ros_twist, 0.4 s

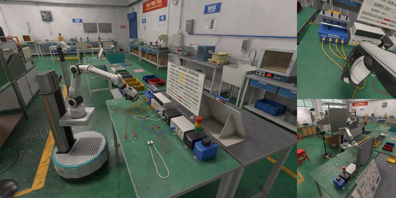R 657 -50 899, -11 29 -95, 99 -2 -12, 9, tips 24 45 155, 25 89 157, 9 61 105, -14 57 94, -30 56 85. Base. Camera 807 -1428 1554, 2 91 -42, 100 -2 0

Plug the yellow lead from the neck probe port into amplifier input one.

twist: {linear: {x: -0.144, y: -0.058, z: -0.001}, angular: {x: 0.02, y: -0.13, z: 0.98}}
gripper: {position: 0.009}
thumb: {thumb_x: 0.000, thumb_y: 0.000, thumb_z: 0.000}
index: {index_x: 0.000, index_y: 0.000, index_z: 0.000}
middle: {middle_x: 0.000, middle_y: 0.000, middle_z: 0.000}
ring: {ring_x: 0.000, ring_y: 0.000, ring_z: 0.000}
little: {little_x: 0.000, little_y: 0.000, little_z: 0.000}
cmd_vel: {linear: {x: 0.000, y: 0.000}, angular: {z: 0.000}}
